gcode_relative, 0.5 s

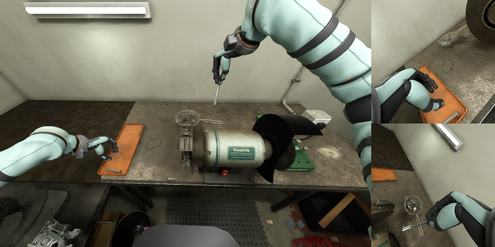R 492 -90 381, 0 1 -100, 92 39 1, 0, tips 12 33 103, 17 40 104, 3 50 105. L 378 313 116, -8 -24 -97, -99 13 5, 25, tips 12 -21 105, 18 -58 105, 3 -58 105. Base. Head 2 40. Camera 102 4 552, 73 2 -68, 3 -100 0

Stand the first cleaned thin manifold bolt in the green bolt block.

T1 G91 G1 X14.3 Y-81.4 Z1.3 A-0.2 B-0.1 C-1.9 S0.0
T1 M100 (thumb) 1.5 3.8 -1.6
T1 M100 (middle) -0.5 1.6 1.6
T2 G91 G1 X-16.4 Y23.8 Z-37.1 A8.9 B-2.1 C-2.3 S25.1
